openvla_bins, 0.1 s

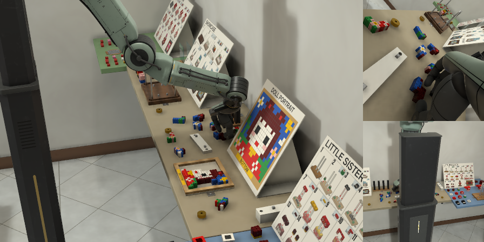R 156 50 2049, 16 86 48, -38 -40 83, 20, tips 22 29 128, 23 83 131, 8 53 90, -13 49 80. Base. Camera 940, -5 -90 -43

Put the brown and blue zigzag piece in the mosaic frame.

128 128 128 128 128 128 44 128 128 128 128 128 128 128 128 128 128 128 128 128 128 128
